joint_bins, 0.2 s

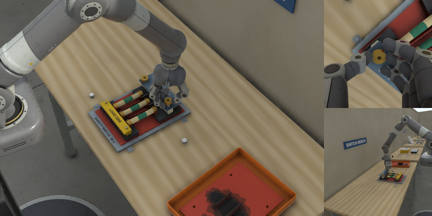R joints 11 46 15 99 -26 45 -146, 610 8 967, -4 3 -100, -82 57 5, 24, tips 0 -22 175, 30 17 177, 0 25 179, -30 16 177. Torso joints 909. Base. Camera 136 -1093 2293, 25 61 -75, 91 -42 -4

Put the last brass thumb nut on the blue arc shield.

130 130 129 126 129 129 126 15 128 128 128 128 128 128 128 128 128 128 128 128 128 128 128 128
